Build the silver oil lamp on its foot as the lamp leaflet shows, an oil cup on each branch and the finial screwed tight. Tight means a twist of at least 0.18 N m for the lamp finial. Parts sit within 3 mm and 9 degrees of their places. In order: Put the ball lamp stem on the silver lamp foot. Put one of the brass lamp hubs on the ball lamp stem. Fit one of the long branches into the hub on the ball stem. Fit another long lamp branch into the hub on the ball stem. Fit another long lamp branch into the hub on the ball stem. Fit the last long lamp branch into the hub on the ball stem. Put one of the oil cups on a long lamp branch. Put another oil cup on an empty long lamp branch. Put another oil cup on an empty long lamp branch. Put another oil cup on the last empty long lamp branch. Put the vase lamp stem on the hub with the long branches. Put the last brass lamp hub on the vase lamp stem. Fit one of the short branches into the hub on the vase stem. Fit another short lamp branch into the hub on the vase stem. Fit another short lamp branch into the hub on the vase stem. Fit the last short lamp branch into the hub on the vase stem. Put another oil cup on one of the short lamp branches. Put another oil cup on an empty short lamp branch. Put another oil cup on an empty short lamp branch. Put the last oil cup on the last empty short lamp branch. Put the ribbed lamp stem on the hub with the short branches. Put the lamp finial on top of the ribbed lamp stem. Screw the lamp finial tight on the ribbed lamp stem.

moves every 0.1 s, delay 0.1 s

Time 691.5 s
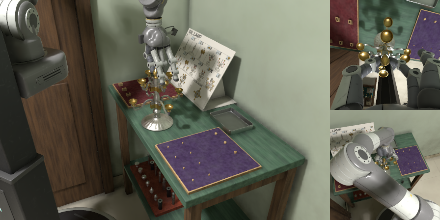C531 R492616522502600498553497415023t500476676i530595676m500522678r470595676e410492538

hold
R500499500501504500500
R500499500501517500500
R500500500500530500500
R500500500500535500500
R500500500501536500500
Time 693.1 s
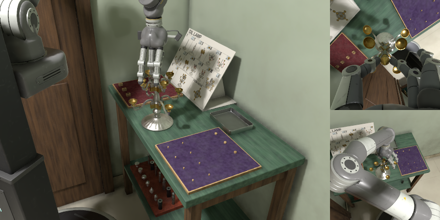C531 R492615521501600499473499404025t500475676i530594676m500523678r470595676e406502546

hold
Ri500504498r500504498
Ri500516491m500501500r500515492
Rt500499500i500517491r500517491
Ri500516490r500516490
Ri500514490r500515489
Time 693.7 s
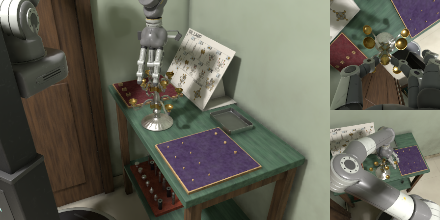C531 R492616521501600499473499404030t500472676i530607670m500526678r470608670e406502546

Ri500512491r500512491
Ri500509493r500508493
hold
hold
hold
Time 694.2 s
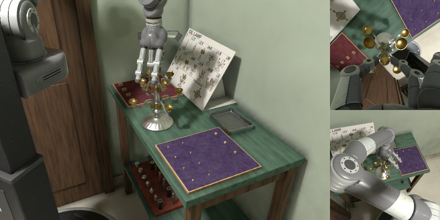C531 R492616521501600499473499404031t500472676i530625657m500526678r470624657e406502546

hold
Rt500505500m500495500r500501500
hold
Rm500495500
Rt500501500m500499500
Rt500510496i500498502m500483493r500497502
Rt500520492i500494505m500468485r500494505
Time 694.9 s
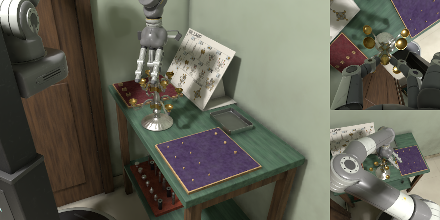C531 R492616521501600499473499404023t500476676i530624658m500522678r470624658e406502546

Rt500526488i500491508m500460479r500493506
Ri500492506r500492506
Rt500526489i500492506r500492506
Ri500492506r500492506
Ri500492505r500492505
